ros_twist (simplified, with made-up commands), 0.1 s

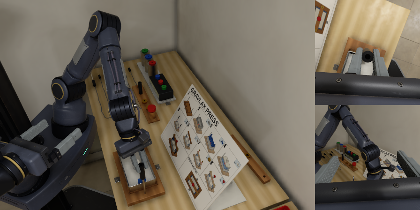R 357 -176 497, 14 99 -7, 97 -13 19, 110. L 478 -14 189, 30 -21 -93, -57 -82 0, 18. Base. Camera 774 -526 993, -30 68 -67, 93 36 -5

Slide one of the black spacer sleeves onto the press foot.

right_twist: {linear: {x: 0.000, y: 0.000, z: 0.000}, angular: {x: 0.00, y: 0.00, z: 0.00}}
right_gripper: {position: 0.110}
left_twist: {linear: {x: -0.002, y: 0.000, z: -0.057}, angular: {x: 0.00, y: 0.00, z: 0.00}}
left_gripper: {position: 0.000}
cmd_vel: {linear: {x: 0.000, y: 0.000}, angular: {z: 0.00}}
